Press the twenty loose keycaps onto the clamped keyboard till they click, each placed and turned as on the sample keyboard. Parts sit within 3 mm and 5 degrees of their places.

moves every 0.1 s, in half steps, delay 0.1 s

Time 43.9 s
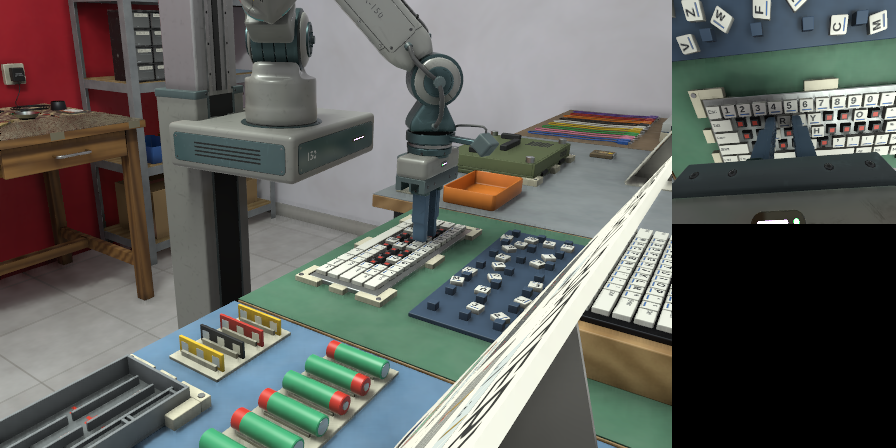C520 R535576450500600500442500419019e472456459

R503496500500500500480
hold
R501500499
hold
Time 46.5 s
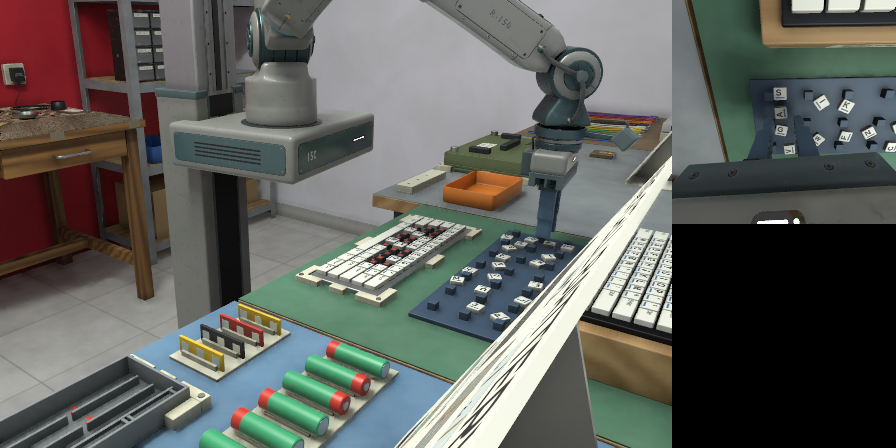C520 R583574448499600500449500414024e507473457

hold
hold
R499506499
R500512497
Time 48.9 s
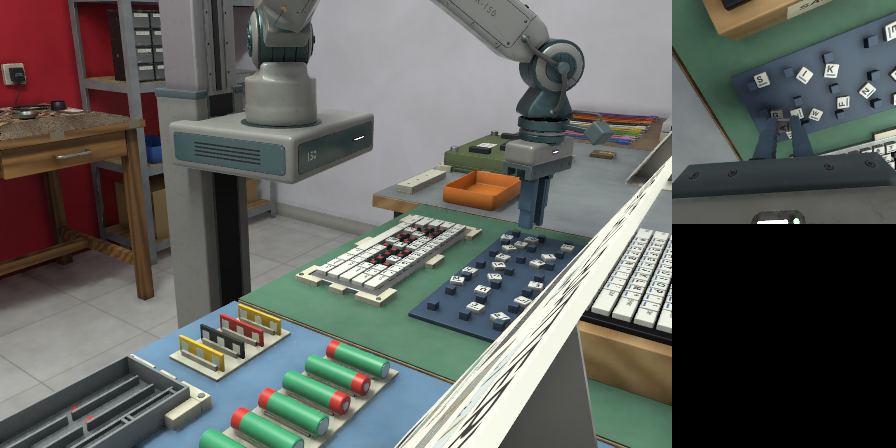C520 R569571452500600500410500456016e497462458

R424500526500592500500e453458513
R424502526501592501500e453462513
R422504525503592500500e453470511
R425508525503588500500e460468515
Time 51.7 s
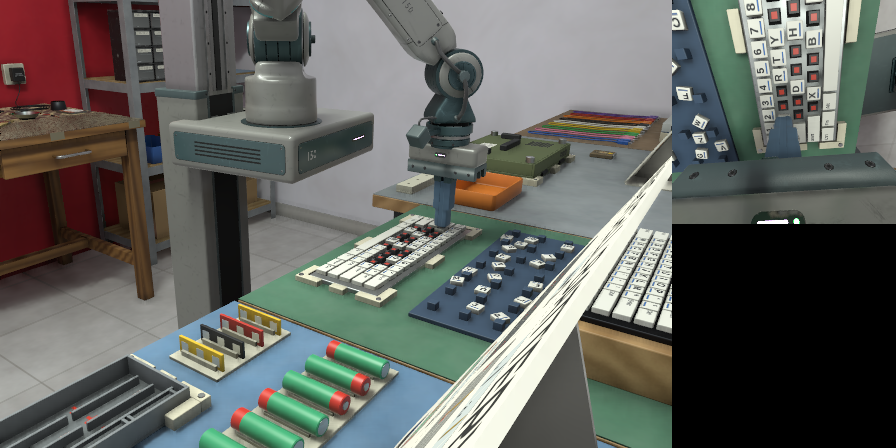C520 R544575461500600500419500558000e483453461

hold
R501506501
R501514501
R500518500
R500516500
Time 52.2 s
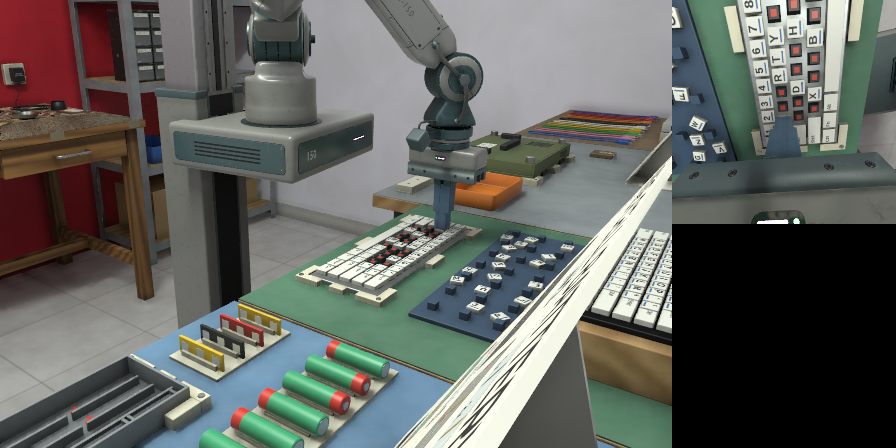C520 R544576461500600500419500558000e484454461

hold
hold
R500496500
R503478497500500500524
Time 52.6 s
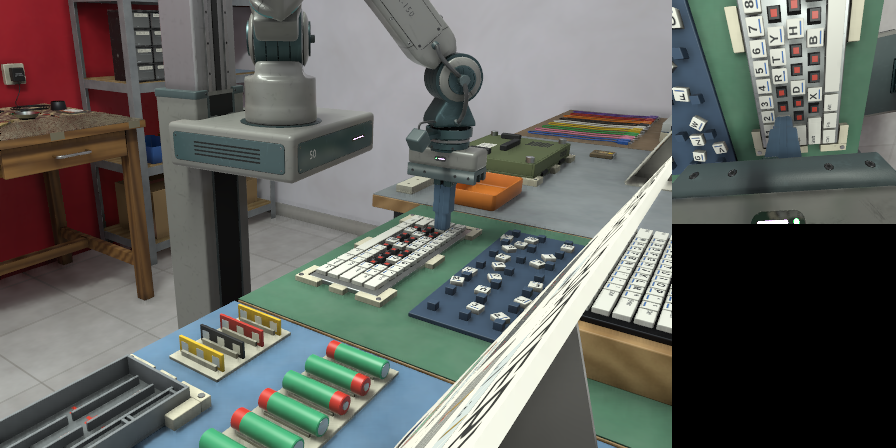C520 R544576461500600500419500558000e483454461

R522468494500504500500
R543470488500508500500
R573484479500512500500
R595496473500516500500
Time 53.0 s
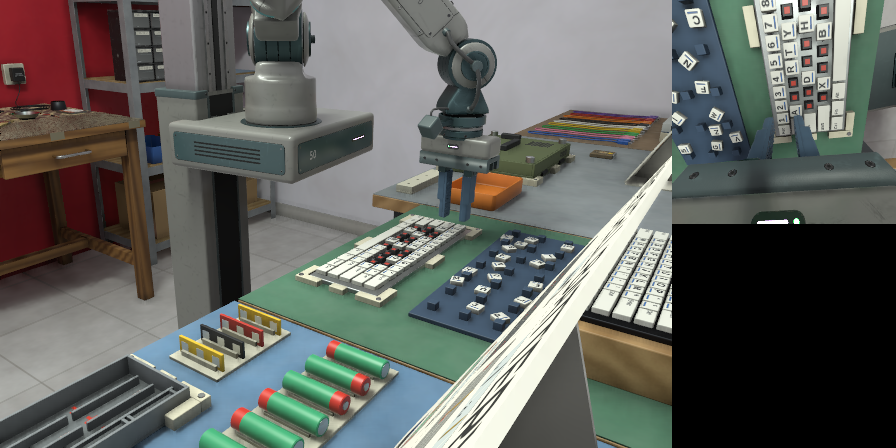C520 R552571459500600500422500562024e487454461

R605504472500520500500
R603508471500520500500
R583516475500516500500
R560522483499510499500
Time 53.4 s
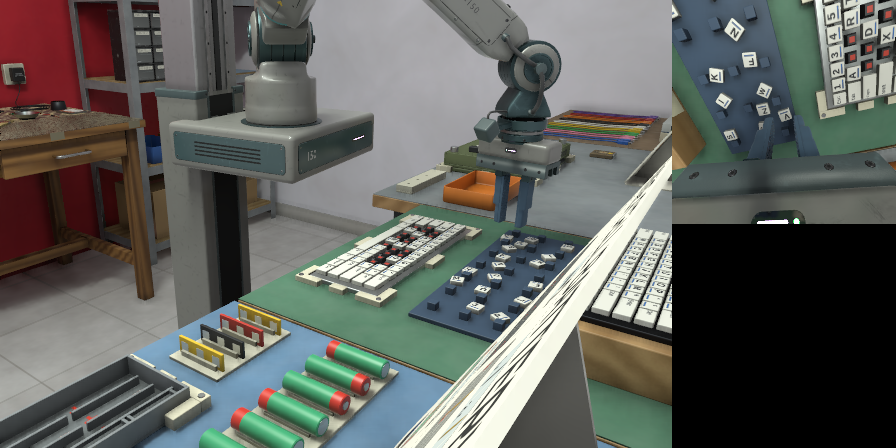C520 R573573453499600501431499572024e501464459

R532516490499506499500
hold
hold
hold
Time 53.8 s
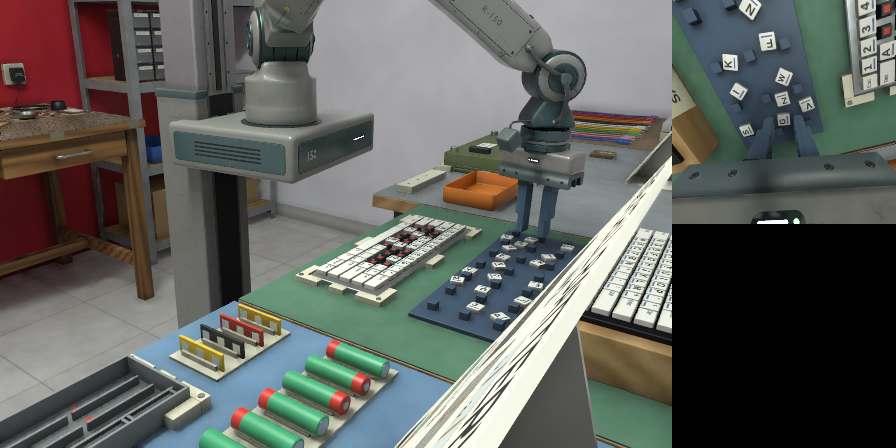C520 R577575452500600500433500574024e505467459

R500508500
R500514500
R500516500
R500512497
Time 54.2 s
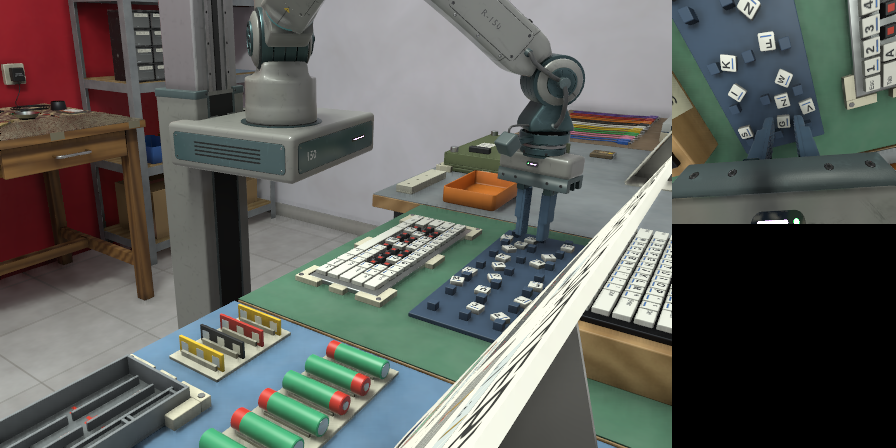C520 R577577452500600500433500574024e505468458

R500508500
R500502500500500500497
R500500500500500500496
hold
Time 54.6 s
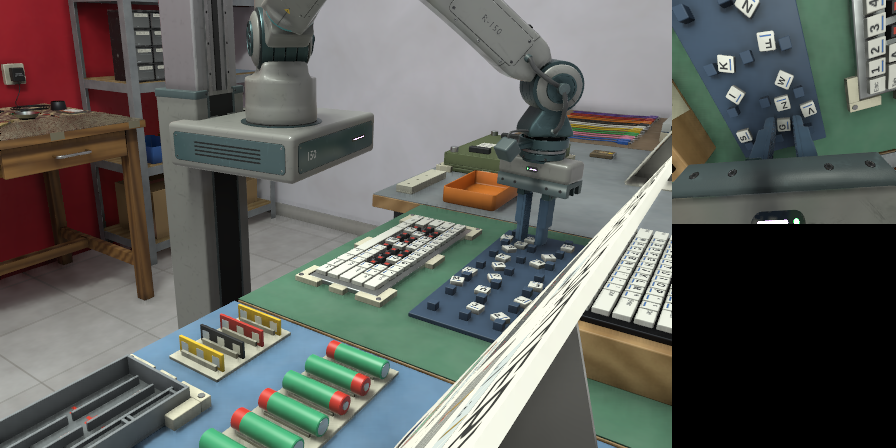C520 R576578451500600500433500574020e505468458

R500500500500500500497
hold
R501500501500500500497
hold
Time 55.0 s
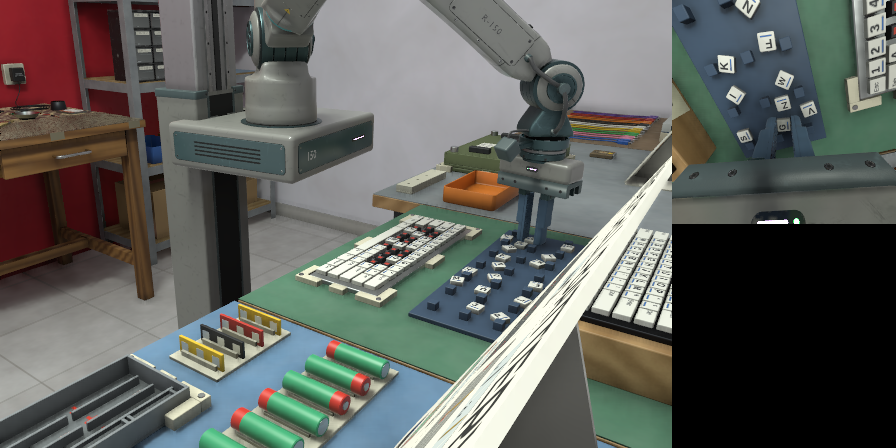C520 R577578452500600500433500574016e506468458

R500500500
R499496499
R500484500
R497470500
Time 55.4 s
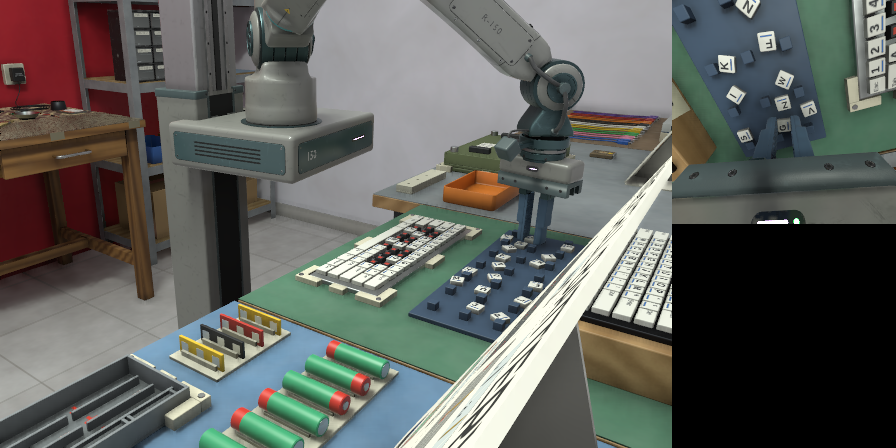C520 R577577451500600500433500574016e505468458

R476468498500496500500
R449474495500494500500
R417482492500490500500
R396490492500488500500
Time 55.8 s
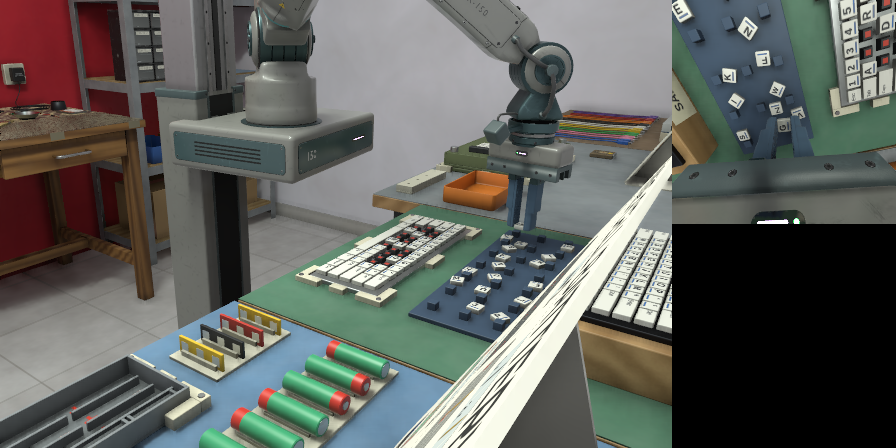C520 R567571451500600500429500571016e496461459

R383496490500486500500
R382500489500486500500
R382504489500486500500
R386506491501486501500
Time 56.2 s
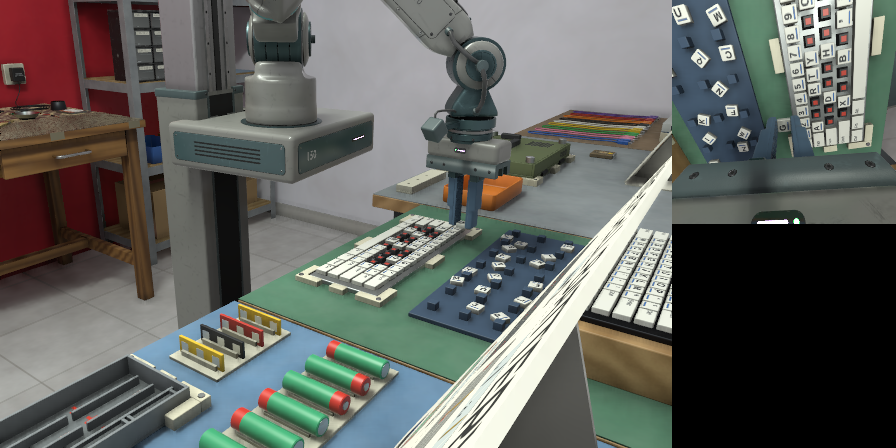C520 R543571449501600500423501563016e477455460

R406514492501488501500
R432520494500492500500
R465514497500496500500
R489504499
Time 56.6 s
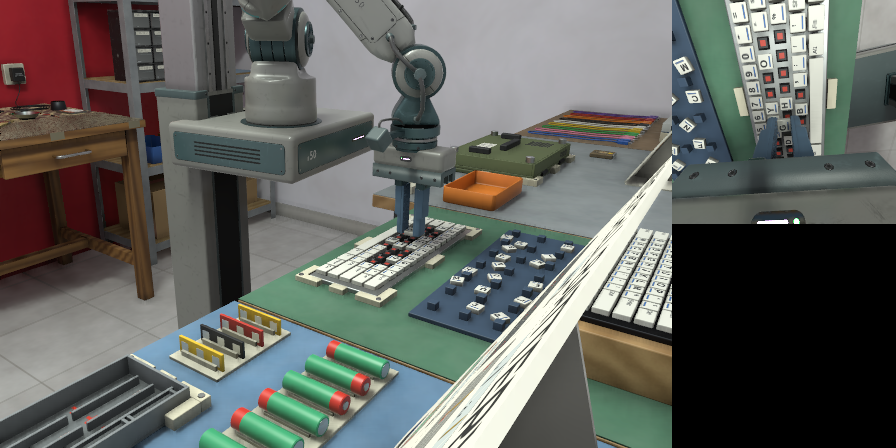C520 R528574447501600500419501558016e467453461

hold
hold
R500506500500498500492
R500510500500498500492
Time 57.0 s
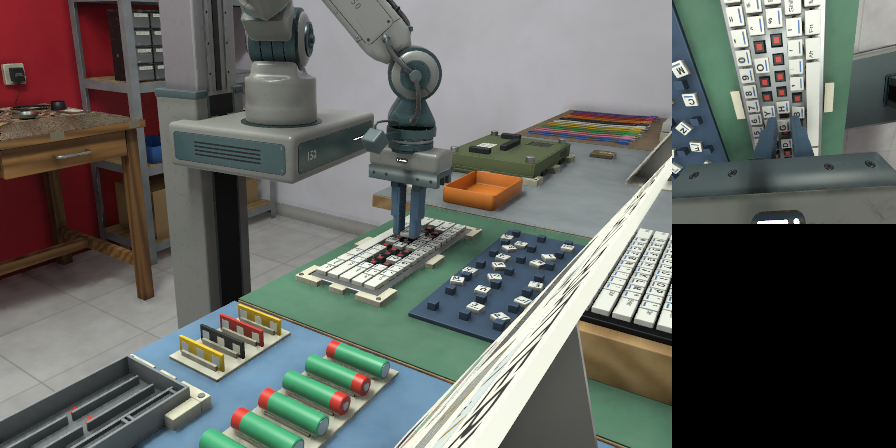C520 R528575447500600500418500558016e467454461

R500512500500500500492
R500510500
R500506500
R500502500500500500510
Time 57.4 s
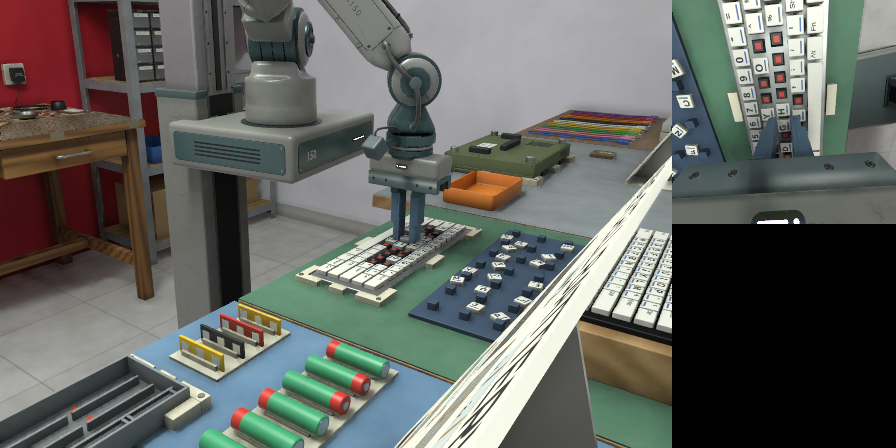C520 R528576447500600500418500558016e468455460

R500500500500500500504
hold
R500496500
R500490500
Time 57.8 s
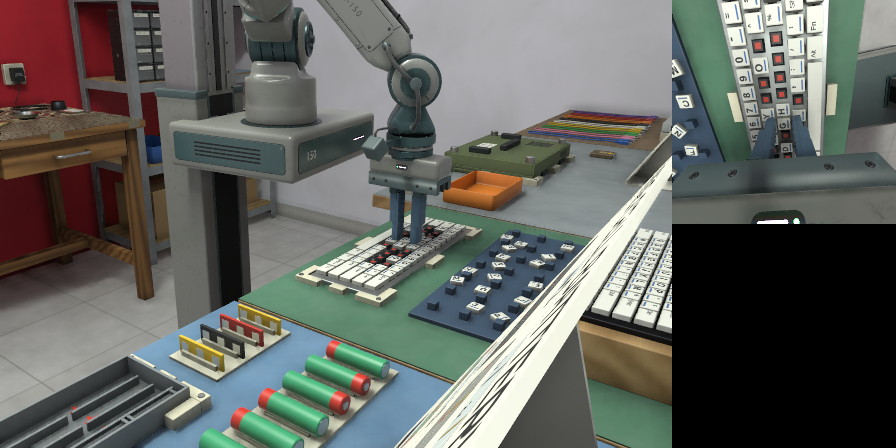C520 R528576447500600500418500558020e468455460

R501492501
R503496503500500500480
R503500503
R501502501
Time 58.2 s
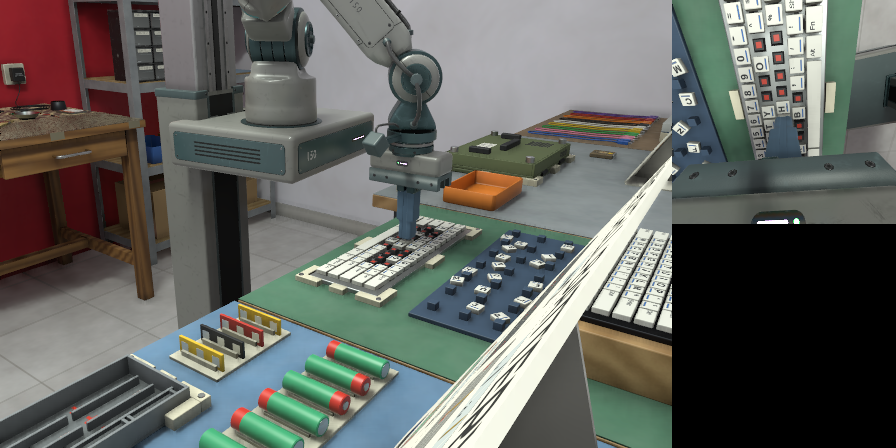C520 R528575448500600500418500558000e468454461

R500508500
R500514500
R500516500
R500516500e496518490
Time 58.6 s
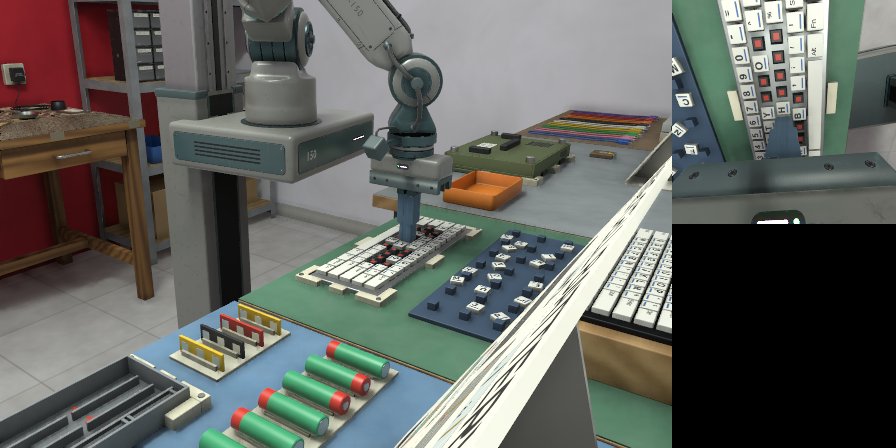C520 R528576448500600500419500558000e468455460

R500516500e495520488
hold
hold
hold
R500498500
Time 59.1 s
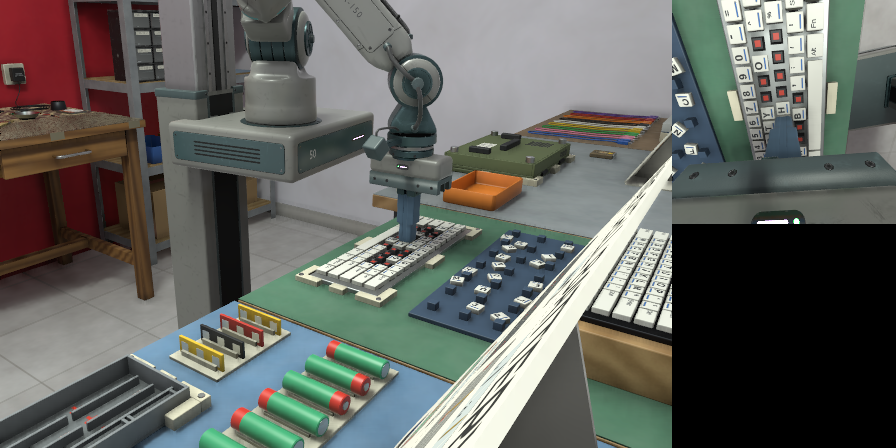C520 R528577448500600500419500558000e467456459

R503480497500498500524
R516468482500488500500
R534470460500478500500
R557484432500464500500
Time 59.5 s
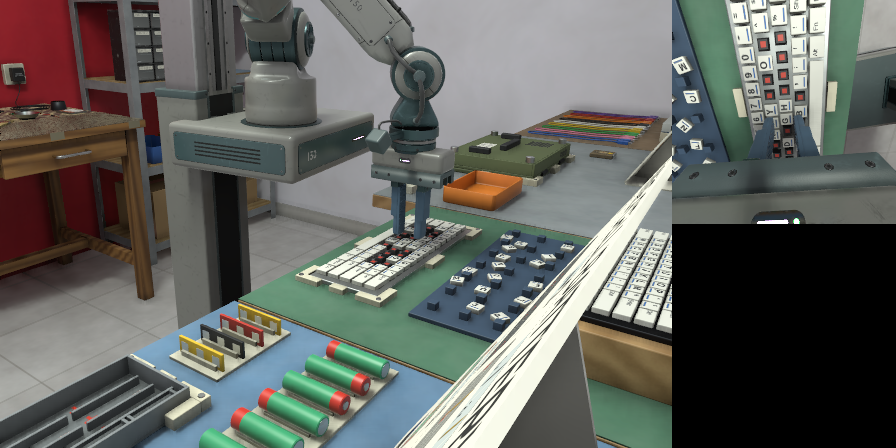C520 R530572446500600500415500553024e466456459

R572494413500452500500
R579502406500448500500
R579508406500448500500
R566518424499458499500
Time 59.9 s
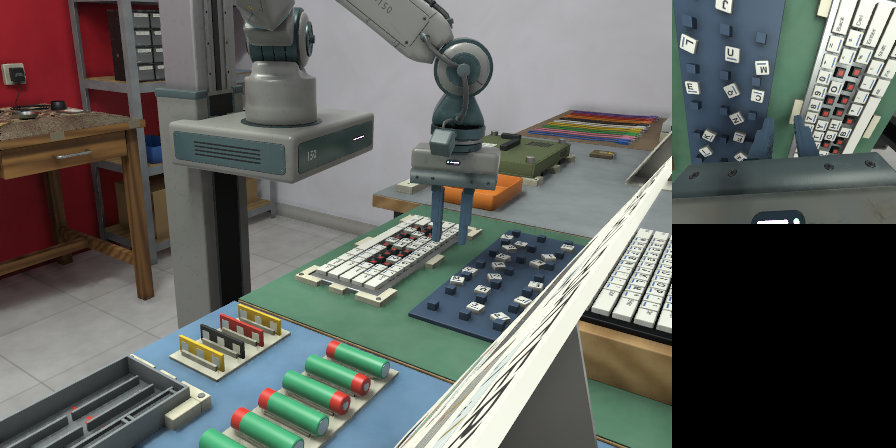C520 R545571428500600501403500523024e475471451

R548524446497470500500
R524516470497484500500
R510506488
hold
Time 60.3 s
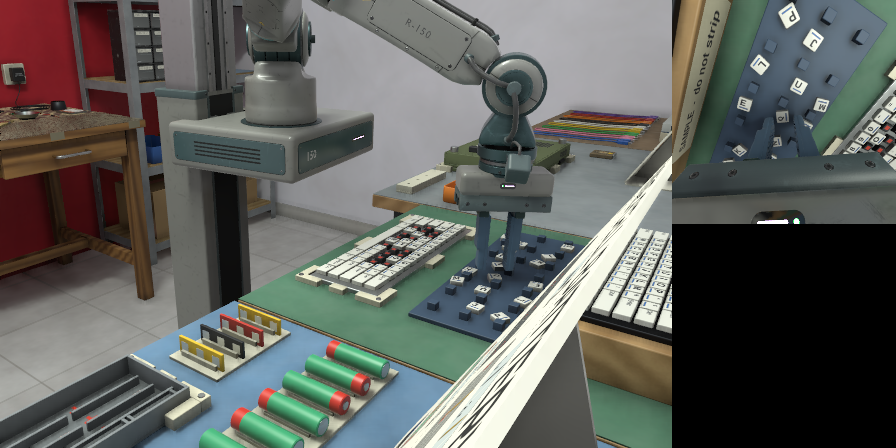C520 R553575418500600501400500504024e481478449

hold
R499506501
R497512500
R499514499
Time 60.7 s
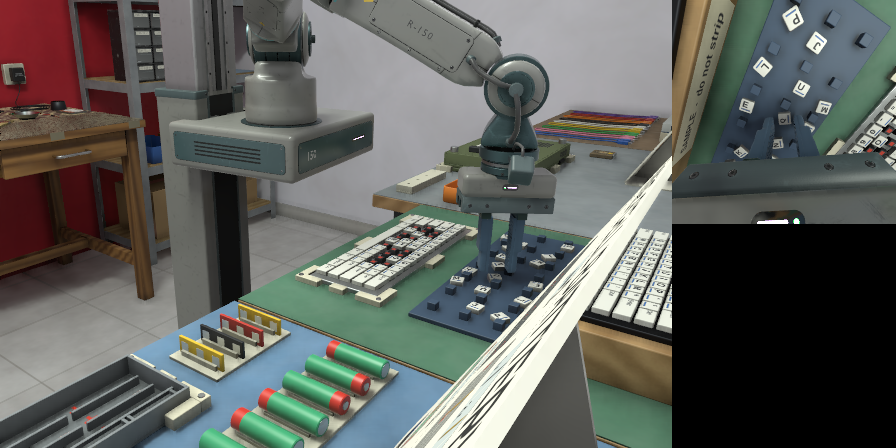C520 R553576418500600500400500504024e481479449

R500512500
R500508500
R500504500500500500497
R500500500500500500496
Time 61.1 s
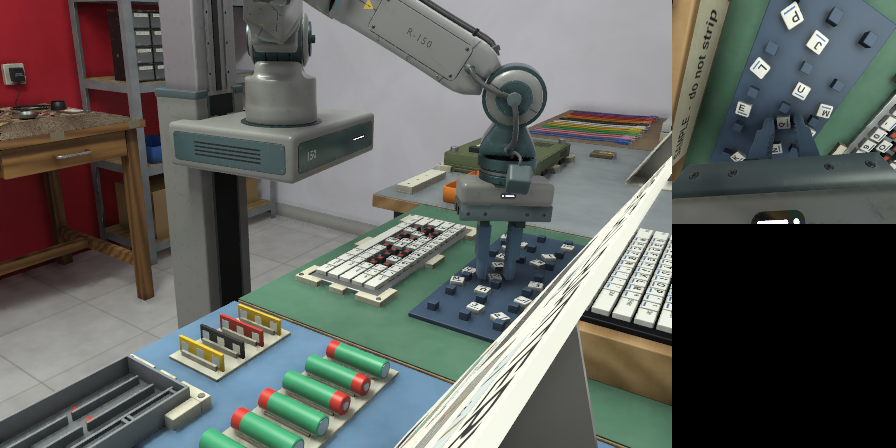C520 R553578418500600500400500504022e481480448

hold
R501500501500500500497
hold
R500500500500500500497
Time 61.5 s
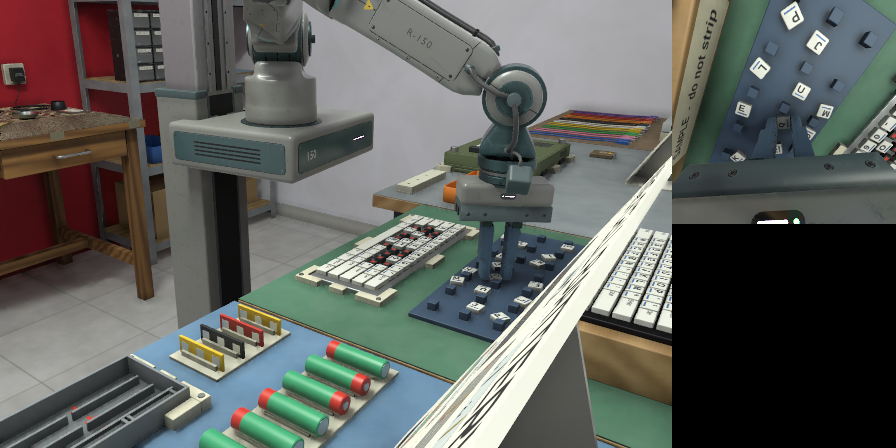C520 R553578418500600500400500504017e481480448

hold
hold
R500498500
R500484500
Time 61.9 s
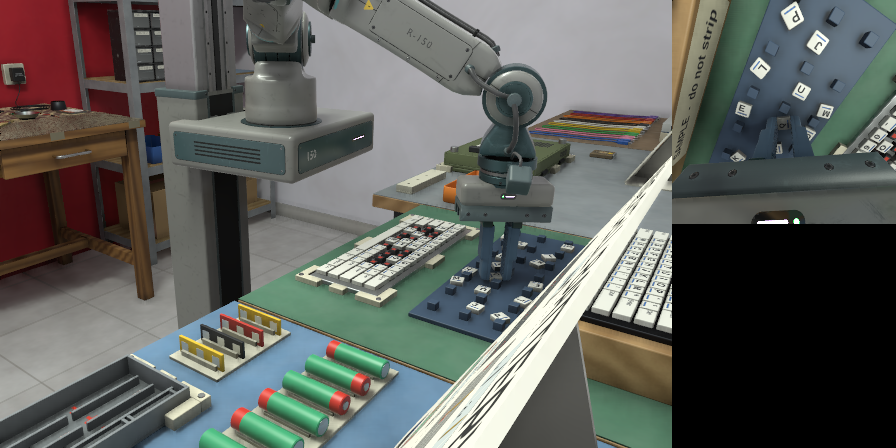C520 R553578418500600500400500504016e481480448

R498470504500502500500
R493468522500508500500
R485474546500516500500
R477482575500526500500
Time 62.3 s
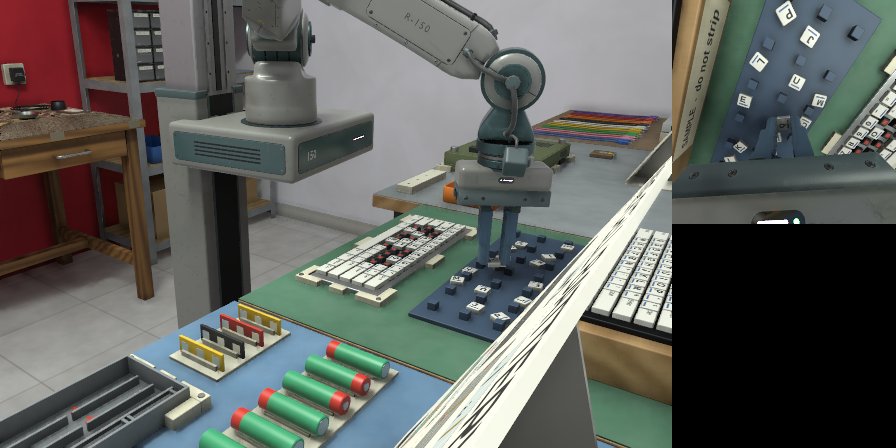C520 R552572422500600500401500510016e479474450

R470490598500536500500
R465496607500540500500
R465500610503540500500
R465502610503540500500
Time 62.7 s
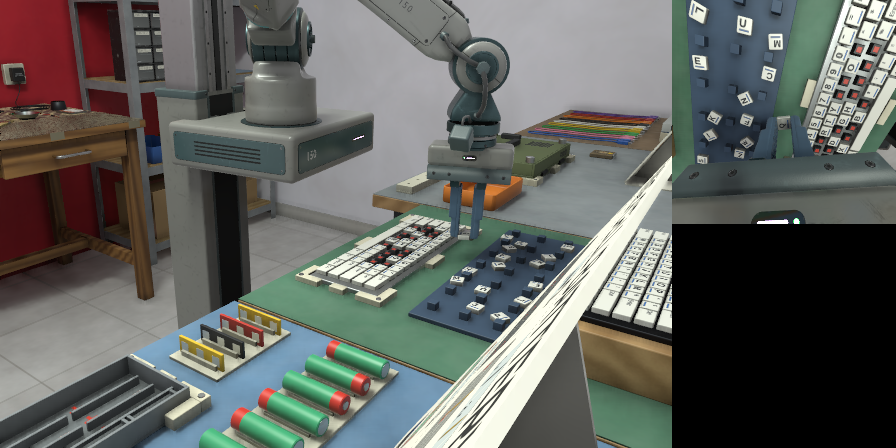C520 R545571443500600499407500536016e475460456

R467506606503538500500
R472514588501532501500
R480520564501524501500
R491514535
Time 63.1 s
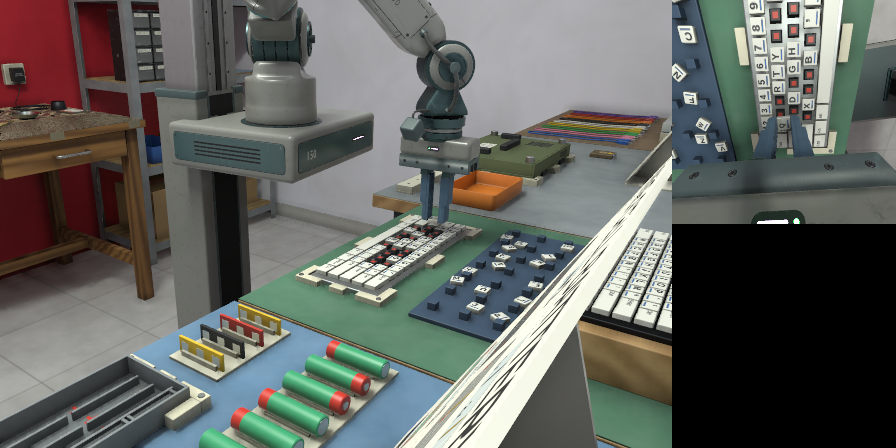C520 R539573462500600500418500557016e478452462

hold
hold
hold
R501506499500500500492
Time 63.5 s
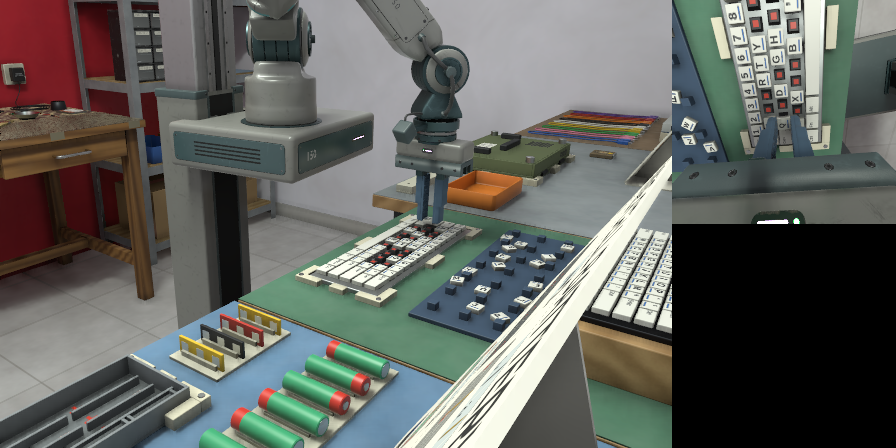C520 R539574463500600500418500558016e479452462

R501510499500502500492
R500514500500500500492
R500512500
hold
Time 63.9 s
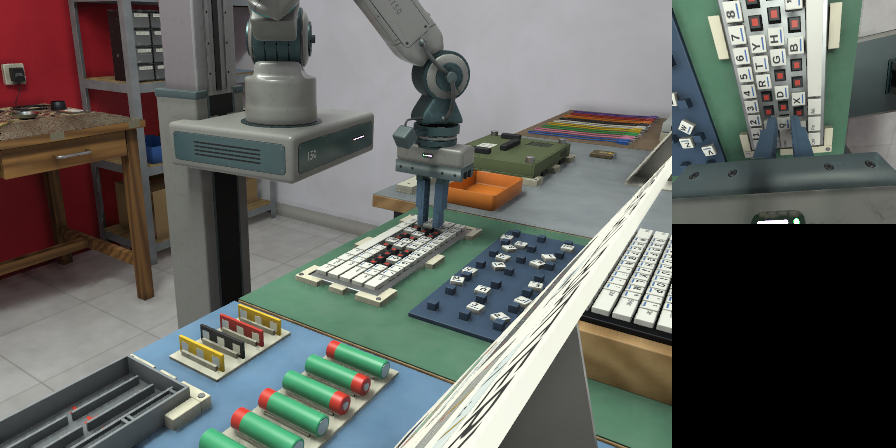C520 R539576463500600500418500558016e480454461

R500502500500502500510
R500502500500502500505
hold
hold
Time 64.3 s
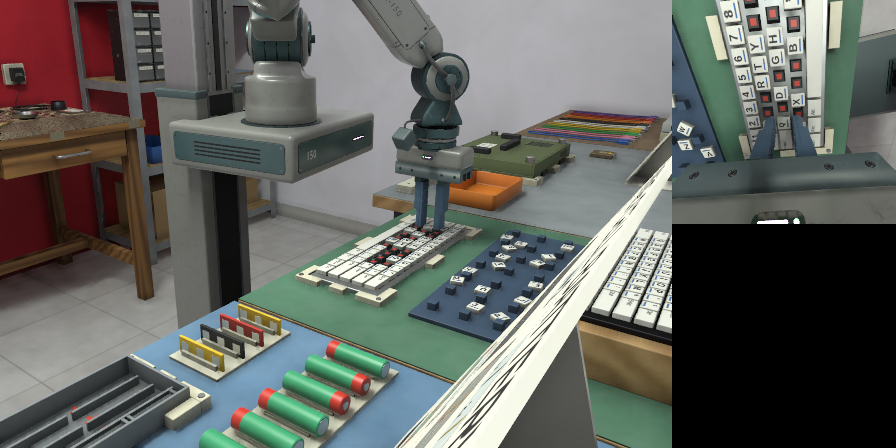C520 R539577463500600500419500559021e480454461

R500500500
R500496500
R500490500
hold
R500496500500500500479
